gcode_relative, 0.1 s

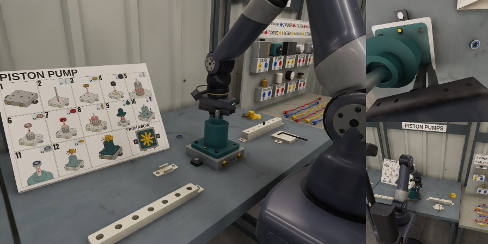R 448 -38 56, 0 0 -100, 99 16 0, 9. Base. Camera -19 519 352, 70 -62 -34, -66 -75 1

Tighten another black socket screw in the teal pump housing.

G91 G1 X0.5 Y0.2 Z0.0 A0.0 B0.0 C9.2 S23.6
